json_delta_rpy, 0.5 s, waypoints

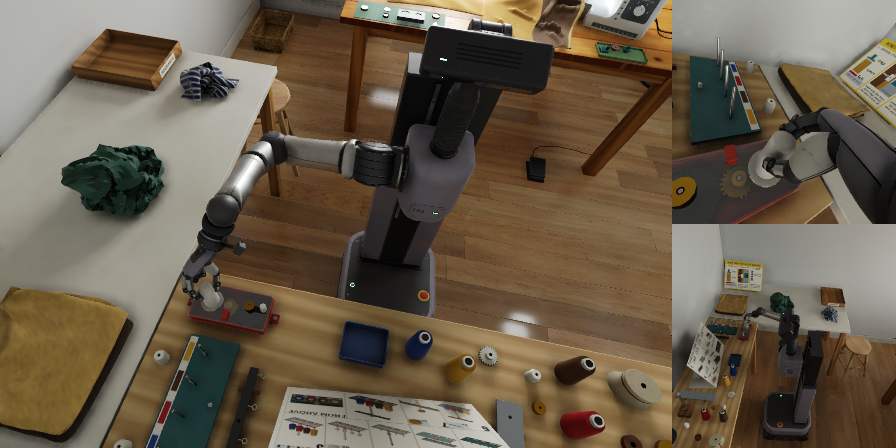R 429 -501 865, 34 25 -91, 60 -80 0, 25, tips 13 22 104, 20 58 105, 5 60 105, -8 34 49. Base. Camera 760 -202 1728, -55 -3 -83, -14 99 6

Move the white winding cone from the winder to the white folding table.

{"arm": {"position": {"x": -0.3, "y": -0.3, "z": 20.6}, "rotation": {"roll": 0.0, "pitch": 0.0, "yaw": 0.5}, "grip": 0.12, "thumb": {"thumb_x": 3.9, "thumb_y": 34.9, "thumb_z": -17.0}, "index": {"index_x": -3.1, "index_y": -19.0, "index_z": -7.0}, "middle": {"middle_x": -0.1, "middle_y": -19.0, "middle_z": -8.0}, "ring": {"ring_x": 0.0, "ring_y": 0.0, "ring_z": -0.2}}, "base": {"forward": 0.1, "left": 0.2, "turn_left": 0.0}}
